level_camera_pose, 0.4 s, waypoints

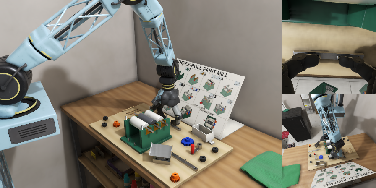R 96 686 1200, 0 100 0, -63 0 78, 39, tips 0 -32 158, 30 111 168, 0 30 160, -30 107 170. Base. Camera 720, -2 41 91, 100 6 0
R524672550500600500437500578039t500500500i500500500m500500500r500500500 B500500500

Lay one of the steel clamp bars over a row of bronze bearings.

R524657550500600501453500588024t500509496i500493504m500487495r500494504
